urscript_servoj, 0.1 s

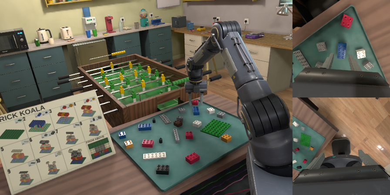R joints 91 -42 96 81 21 95 8, 376 -34 381, 0 0 -100, 0 -100 0, 110. L joints 9 46 -30 72 4 55 -20, 522 455 66, -1 0 -100, 19 -98 -1, 48. Torso joints 571. Base. Camera -637 341 642, 86 29 -41, 28 -96 -10
servoj([1.5948, -0.7268, 1.6814, 1.4207, 0.3746, 1.6599, 0.1352]) # right
rq_move(0) # right
servoj([0.1649, 0.8083, -0.5214, 1.2602, 0.0711, 0.9674, -0.3482]) # left
rq_move(144) # left
set_torso([0.571])
set_base([0.000, 0.000, 0.0000])

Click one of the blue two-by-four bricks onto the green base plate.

servoj([0.1699, 0.8159, -0.5164, 1.2619, 0.0739, 0.9577, -0.3522]) # left
set_base([0.000, 0.000, -0.0004])
